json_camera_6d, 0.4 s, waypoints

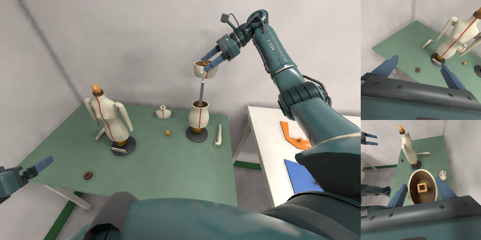R 102 -227 569, -77 47 43, -3 -70 71, 72. L -441 130 400, -22 -16 96, 96 -20 18, 110. Base. Head -21 45. Camera 1401, 0 -71 -71
{"right": {"position": [0.102, -0.227, 0.569], "rotation": [-0.638, -0.536, -0.552, -0.031, -0.699, 0.714], "gripper": 0.072}, "left": {"position": [-0.441, 0.130, 0.400], "rotation": [-0.163, -0.967, -0.197, 0.962, -0.200, 0.185], "gripper": 0.110}, "base": [0.000, 0.000, 0.000], "head": [-0.366, 0.784]}

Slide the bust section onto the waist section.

{"right": {"position": [0.096, -0.220, 0.569], "rotation": [-0.638, -0.536, -0.552, -0.031, -0.699, 0.714], "gripper": 0.057}, "left": {"position": [-0.441, 0.130, 0.400], "rotation": [-0.163, -0.967, -0.197, 0.962, -0.200, 0.185], "gripper": 0.110}, "base": [0.000, 0.000, 0.000], "head": [-0.357, 0.775]}
